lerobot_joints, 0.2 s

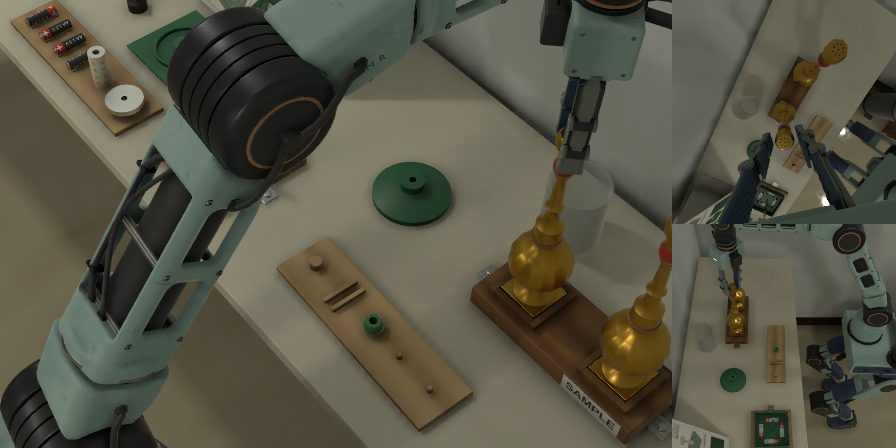R joints 6 26 5 66 -2 88 -138, 570 -26 308, 0 0 -100, -68 -73 0, 41. Torso joints 243. Base. Camera -34 -475 1087, 36 50 -79, 81 -58 0
{"j1.pos": 6.0, "j2.pos": 26.4, "j3.pos": 5.1, "j4.pos": 65.6, "j5.pos": -2.2, "j6.pos": 88.2, "j7.pos": -138.3, "grip.pos": 30, "t1.pos": 243.3, "forward.pos": 0.0, "left.pos": 0.0, "turn_left.pos": 0.0}

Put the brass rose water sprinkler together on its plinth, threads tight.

{"j1.pos": 8.9, "j2.pos": 26.5, "j3.pos": 10.0, "j4.pos": 65.7, "j5.pos": -4.5, "j6.pos": 88.3, "j7.pos": -162.3, "grip.pos": 30, "t1.pos": 243.3, "forward.pos": -0.1, "left.pos": 0.0, "turn_left.pos": 0.0}
